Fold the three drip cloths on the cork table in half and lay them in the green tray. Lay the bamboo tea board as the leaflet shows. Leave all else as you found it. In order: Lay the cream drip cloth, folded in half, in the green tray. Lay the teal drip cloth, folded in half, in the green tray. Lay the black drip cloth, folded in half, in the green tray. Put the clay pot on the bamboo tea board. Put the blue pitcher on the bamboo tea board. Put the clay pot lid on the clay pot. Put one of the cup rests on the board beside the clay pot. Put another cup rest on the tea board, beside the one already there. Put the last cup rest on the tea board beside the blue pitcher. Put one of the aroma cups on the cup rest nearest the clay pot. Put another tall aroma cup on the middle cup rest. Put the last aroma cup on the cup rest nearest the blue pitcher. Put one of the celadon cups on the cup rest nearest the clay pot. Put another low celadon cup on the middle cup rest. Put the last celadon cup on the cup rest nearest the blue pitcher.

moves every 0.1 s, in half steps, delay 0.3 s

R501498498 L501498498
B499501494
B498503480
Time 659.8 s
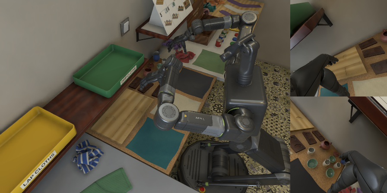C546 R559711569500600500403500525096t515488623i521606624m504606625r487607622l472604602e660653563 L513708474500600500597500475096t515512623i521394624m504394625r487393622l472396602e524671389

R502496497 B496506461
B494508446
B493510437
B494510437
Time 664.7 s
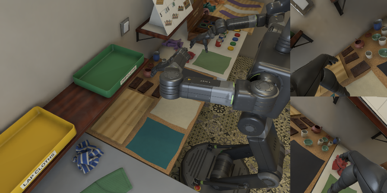C546 R598712577500600500413500549096t515488623i521606624m504606625r487607622l472604602e695644552 L529708497500600500587500451096t515512623i521394624m504394625r487393622l472396602e528644409

R499496494 L501496496m500501500r500501500
R492496484m500499500r500499500 L500496487
R484498468500498500500t500502501i500498501m500498500r500498500l500499501 L497498478500502500500t500498501i500502501m500502500r500502500l500501501
R474498448t500506502i500497501 L495500464t500495502i500503501
R466500435500496500500t500502501i500498501m500498500r500498500 L496502455501504498500t500498501i500502501m500502500r500502500
R463500430499496502500t500506501i500496501m500498500r500498500l500499501 L497504450501504498500t500495501i500503501l500501501
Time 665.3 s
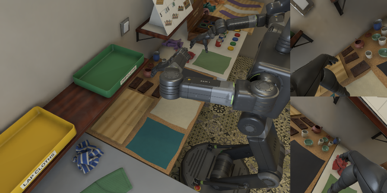C546 R598712576500600500413500549096t515488623i521606624m504606625r487606622l472604602e694644552 L529708496500600500587500451096t515512623i521394624m504394625r488394622l472396602e528644409

R466504429499496502500t500501500i500498500m500497500r500498500 L496506452t500499500m500503500r500502500
R468506433500496500500t500504501m500499500r500498500l500498501 L498508453500504500500t500496501i500501500m500501500r500502500l500502501e491496458
R468508433500496500500t500509502i500499500m500498500r500497500l500498501 L499510454500504500500t500490502i500503501m500502500r500503500l500502501
R468508433500494500500t500501500i500502499m500497500 L500510457502506501500t500499500i500501499m500502500
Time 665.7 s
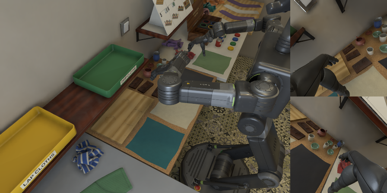C546 R591712565500600499412500547096t515492624i521602626m504604625r488604622l472603603e691653552 L528708489501600500586500449096t515509624i521397625m504396625r488396622l472397603e526644401

R469510432t500505501r500497500l500499500 L500512457t500495501i500499500m500503500r500503500l500501500
R471510436500496500500t500495499i500508498 L500514457501504498500t500505499i500496499
R471510438499496502500t500499499i500505498m500497500r500497500l499500500 L503516460501504498500t500501499i500498498m500504500r500503500l499500500
R474514438499494502500l499502499 L503518462501504498500i500499499l499499499
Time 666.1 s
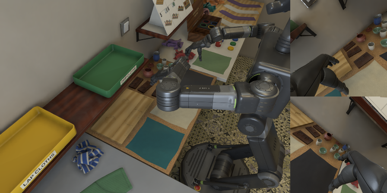C546 R585714552500600499411500545084t515499626i521594627m504601625r488601622l472599605e686663551 L527710480500600501584500446086t515502626i521402627m504399625r488399622l472401605e524644392

R476516439t500501499i500498499m500496500r500497500l499501500 L505518464500504500500i500503499m500504500r500503500l499499500
R474516441500496500500t500501499i500497499 L504520465500504500500t499499499i500504500m500502500
R475516444500496500500t500505501i500498501r500497500l500499500 L505522466500504500500t500495501m500503500r500503500l500499500
R476518445500496500500t500518501i500492501m500494500l500499500 L506524469501504498500t500481501i500509501m500507500e502506474
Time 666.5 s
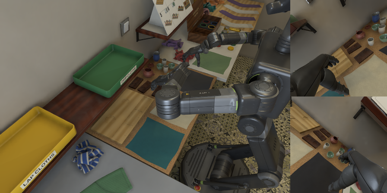C546 R579717540499600498409500542086t515497625i521599626m504598625r488597622l472595607e679673548 L528714473501600501583500444086t516503625i521401626m504403625r488402622l473405607e524646384

R479520444500496500500t500503500i500495500m500497500r500497500l500498501 L507524470501504498500t500497500i500503500m500503500r500503500l500502501
R478520446500496500500t500505500i500496500 L510524473501504498500t500495500i500503500
R480520447499494502500t500494499i500503499m500499500r500498500l500498501 L512526474500504500500t500506499i500499499m499500500r500502500l500502501
R481522448i500502499r500498500 L512528477500504500500t500501500m500502500r500502500
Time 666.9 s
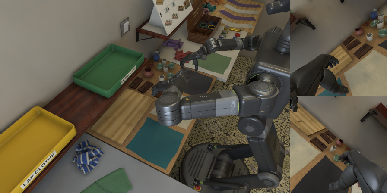C546 R574720529499600498408500539076t515503625i521595626m504594625r488594622l472594607e672681545 L528719467501600501581500442075t515497625i521407626m504407625r488405621l472405607e524648378

R483524450499496502500t500504500i500497500m500498500r500497500l500498501 L511528478502504501500t500494500i500502500m500504500r500503500l500502501
R483524452498496499500t500500499i500499500m500498500 L513528480503504500500t500500499i500502500m500501500
R482524454500496500500t500503500i500497500r500497500l500497501 L515528484501504498500t500492500i500506501m500502500r500503500l500503501
R484524455500496500500t500512500i500492500m500495500 L516528485501504498500t500502499i500502500l500502501
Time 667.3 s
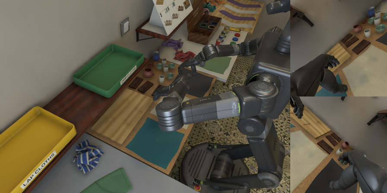C546 R570725519499600498407500537073t515504625i521593625m504591625r488592622l472593608e667688540 L530724462502600502580500440071t515496625i521409625m504409625r488408621l472407608e525650374

R486528455t500503500i500496500r500496500l501496501 L517530488t500495500i500503500m500503500r500504500l500504501e504514498
R488534456t500501500m500499500 L520536487500502500500t501485499i500508500m500506500
R490540460t500506499i500496500m500496500r500495500l500496500 L519540492t500498500i500503500m500504500r500504500l500503500
R492548461t500501500i500498500m500498500r500498500l500499500 L518548489t500498500i500502500r500504500l500501499
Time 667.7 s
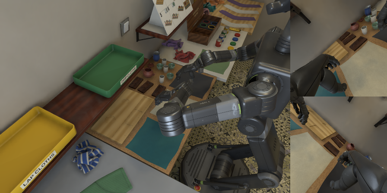C546 R566730510499600497406500534064t515509625i521588625m504589625r488589622l472590609e662693535 L533730459502600503578500437062t515490625i521414626m504412625r488411621l472410609e526654371

R493552462t500503500r500496500l500496500 L517552490t499505500i500501500m500502500r500502500l499496499
R494550465t501513498i500492499m500495499 L517550490t500499500m500501500r500504500l499500498
R496544472t500501500i500496500m500495500r500496500l500496500 L515544494t500492499i500505500m500502500l499501498e510526507
R497534480t500505500i500496500m500497500 L514534495t500501500i500500499m500501500l500498499
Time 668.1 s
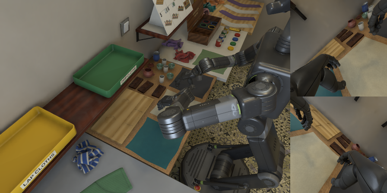C546 R564738502499600497406500534053t515515624i521583626m504584625r488584622l473586609e659699529 L536738457502600503577500437053t515485624i521418626m504417625r488416621l473417611e528659371

R500524487t499493501i500501501 L508524496t500494499i500504499m500503499l500500499
R500514493i500501500 L505512496t500504500i500499500m500502500l500501500
Lt500503500m500502500
hold
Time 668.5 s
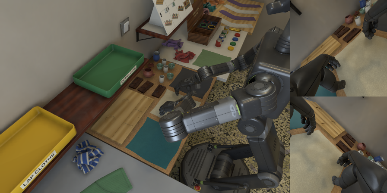C546 R563747496499600497406500534045t515519624i521579625m504579625r488580622l473582610e658702523 L539747455502600503577500437047t515481624i521421626m504418625r488419621l473417609e530664372

R500496500500498500500
hold
R500498500
hold
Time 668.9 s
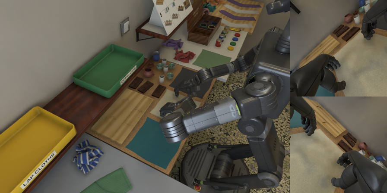C546 R563749495499600497406500534049t515515625i521580625m504580625r488580622l473581610e658703522 L540749455502600503577500437049t515485624i521421625m504421625r488419621l473418609e530665372

hold
hold
L502496501
hold
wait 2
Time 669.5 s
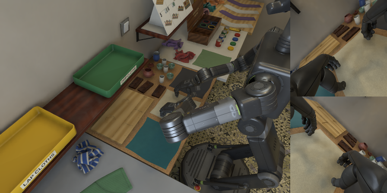C546 R563749495499600497406500533049t515515625i521580625m504580625r488580622l473581610e658703522 L540749455502600503577500437050t515485624i521420625m504421625r488419621l473418609e530665372

R501502498 L500502500
R500506500 L500508500
R502512501 L501514498
R502514501 L503516500
R503514500 L503516500
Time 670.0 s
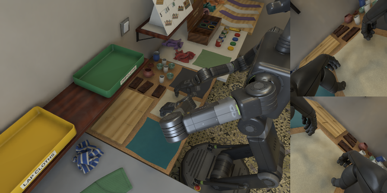C546 R563749495499600497406500533049t515515625i521580625m504580625r488580622l473581610e658703522 L540749455502600503577500437050t515485624i521420625m504421625r488419621l473418609e530665372

R501512498 L500514500
R500510500 L500510500
R500506500 L500506500
R500502500
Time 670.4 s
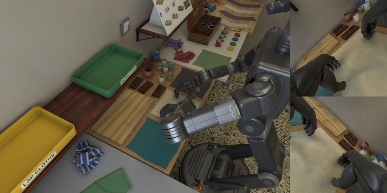C546 R563752495499600497406500533049t515515625i521580625m504580625r488580622l473582610e659703522 L540752455502600503577500437050t515485624i521420625m504421625r488420621l473418609e531667373

hold
Rm500500501 L501500498
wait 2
R501504498 L501504498
R501508498 L500506500m500500501
Rm499500500
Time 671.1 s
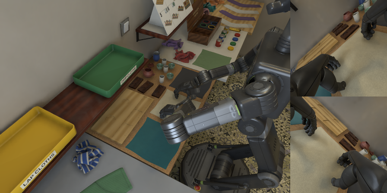C546 R563753495499600497406500533049t515515625i521580625m504579625r488580622l473581610e659704521 L540753455502600503577500437050t515485624i521420625m504421625r488420621l473418609e531668373

Lm500499501
Rt501500500 L501506498
Rm500501501
hold
Rt501503500i500498500m501500500r500496500l500496500 Lt500497500i500502500m500501500r500505500l500505500
R502506501t502511499i500495500m501498500r500494500l500495500 L501504498t501489499i500506499m500503500r500507500l500506500
R502504501t502521496i500489499m500495499l500495500 Lt502479496i500511498m500506499
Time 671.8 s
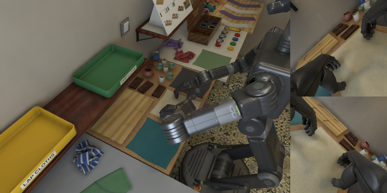C546 R563753495499600497406500533050t514514624i521580625m503579625r488580622l473581610e659704521 L540753455502600503577501437050t515486624i521421625m504421625r488420621l473418609e531668373

Rt503533491i500484497m500491498 Lt503468492i500517497m500510498r500504500l500503500
Rt502527491i500484496m500489498r500496500l500496500 Lt502474492i500514497m500511498r500504500l500504500
Rt501512497i500490498m500492499r500494500l500494500 Lt498514504i500494502m500501502r500499500l500499500
Rt500496503i500498501m500495501r500492500l500492500 L501500498t497525507i500488503l500498500
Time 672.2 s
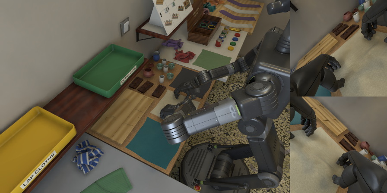C546 R563753495499600497406500533031t516528622i521573625m504576624r488574622l472576610e659704521 L540754455502600503577501437030t516471622i521429624m504424624r488426622l472424609e531669373

Rt498472508i500513503m500506503r500503500l500503500 Lt498524506m500495503
Rm500508503 Lm500495502
Ri500511502m500509503 Lt500507500i500497500m500495501
R499500502i500507501m500508502 L500500500m500494501
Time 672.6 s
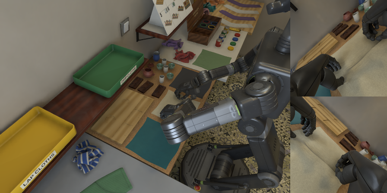C546 R563754495499600497406500533006t517543619i521562623m504568624r488568622l472569610e659704521 L540753455502600503577500437031t515474624i521429625m504429625r488426622l472424609e531669373

Rt500491501m500508502 Lt500506500
Rt500490502m500508502 Lt500506501i501498500
Rt500490501i501502500 Lt500506501i500501500m499495501
Rt500490501m499508501 L500500500
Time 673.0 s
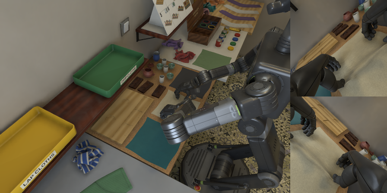C546 R563753495499600497406500533032t515525623i521574625m504572625r488574622l472576610e659704521 L540753455502600503577500437037t515478624i521425625m504427625r488425622l472424609e531668373

Rt500490501i500499500m499507501 Lm499495502
Ri500498500 L500500500
Rt500491501 Lt501505501
Rm500503502
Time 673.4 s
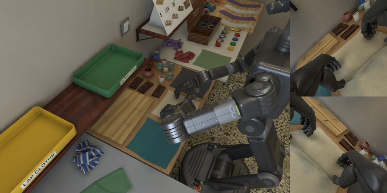C546 R563753495499600497406500533039t515522624i521576625m504575625r488574622l472576610e659704521 L540753455502600503577500437039t515480624i521426625m504426625r488425622l472424609e531668373

Lt501505501m500495501
Rm500502501 L500502500
R502506501 L499502502
R499506502m500502501 L498502503m500494501
R498506503 L498502503t500505500
R496506505m500502501 L495502504
R494506505 L492502504
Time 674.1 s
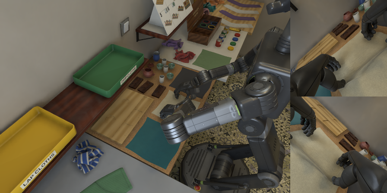C546 R562753495499600497406500533041t515519625i521574625m504576626r488574622l472576610e659704521 L540753455502600503577500437039t515480625i521426625m504427625r488425622l472424609e531668373

R492506507t500497500 L490502507
R490504507 L488502506
R488504509t499500500m500505501 L487502508t500501500
R488504509t499502500m500506501 L487502508t501500500
